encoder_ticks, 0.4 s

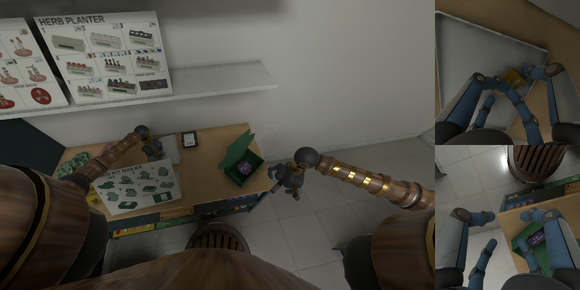R joints 80 73 -119 137 57 -84 18, 407 -301 212, 0 0 -100, 71 71 0, 80, tips 0 -50 179, 50 0 179, 0 50 179, -50 0 179. L joints 72 53 -99 78 54 -75 10, 622 500 24, 0 0 -100, -100 7 0, 94, tips 0 55 181, 8 0 164, 0 -59 180, -7 0 163. Torso joints 613. Base. Head 5 55. Camera 107 6 966, 57 5 -82, 9 -100 0
2961,2877,692,3609,2695,1093,2254,80,0,-50,179,50,0,179,0,50,179,-50,0,179,2866,2648,919,2938,2663,1189,2163,94,0,55,181,8,0,164,0,-59,180,-7,0,163,613,0,0,2048,2104,2673

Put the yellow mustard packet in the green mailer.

2961,2877,692,3609,2695,1093,2255,79,0,-50,178,50,0,179,0,50,179,-50,0,179,2866,2647,919,2938,2662,1191,2163,79,0,44,180,3,0,160,0,-55,181,-2,0,160,613,0,0,2048,2104,2673
